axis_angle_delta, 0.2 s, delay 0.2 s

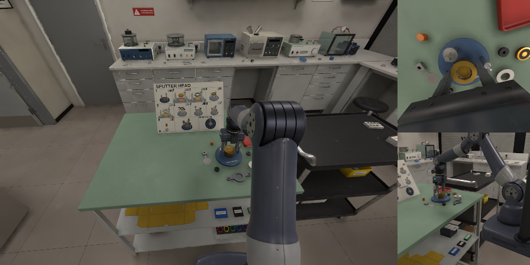R 595 22 62, 0 0 -100, 13 -99 0, 59. Base. Head 3 40. Camera 26 157 649, 76 3 -65, 4 -100 0

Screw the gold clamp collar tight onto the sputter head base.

position: 0.0 0.0 0.0; rotation: -0.01 0.00 -1.00 47.3; gripper: 7.4
base: 0.0 0.0 0.0
